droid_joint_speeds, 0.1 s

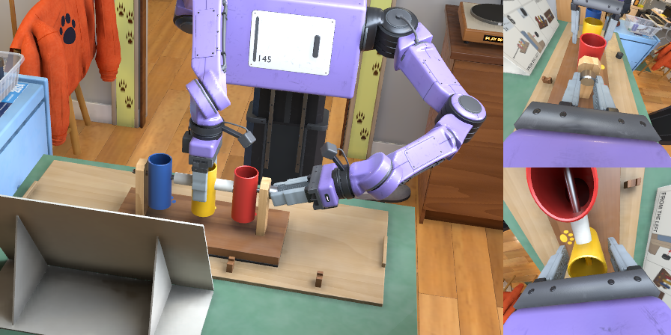R joints 139 -12 7 83 22 -64 121, 562 -128 127, 0 0 -100, 100 -5 0, 74. L joints 65 38 111 79 114 69 -94, 569 29 132, -5 -93 -38, -100 5 0, 27. Torso joints 768. Base. Camera 1998 94 1066, -85 -7 -52, -13 99 7

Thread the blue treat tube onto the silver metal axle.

[0.00, 0.00, 0.00, 0.00, 0.00, 0.00, 0.00, 0.52, 0.00, 0.00, 0.00, 0.00, 0.00, 0.00, 0.00, 0.82, 0.000, 0.000, 0.000, 0.00]
